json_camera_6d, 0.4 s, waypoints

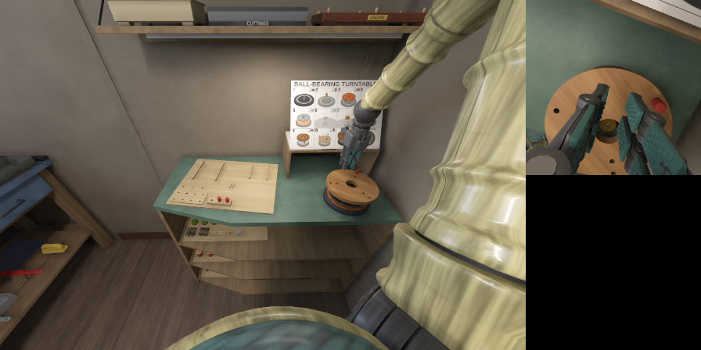R 367 -51 786, 0 77 63, 100 -4 5, 23. Camera 614, 0 -78 -63
{"arm": {"position": [0.367, -0.051, 0.786], "rotation": [-0.059, -0.631, 0.774, 0.998, -0.036, 0.047], "gripper": 0.023}}

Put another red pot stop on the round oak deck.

{"arm": {"position": [0.218, -0.021, 0.774], "rotation": [-0.442, -0.569, 0.693, 0.897, -0.273, 0.348], "gripper": 0.023}}
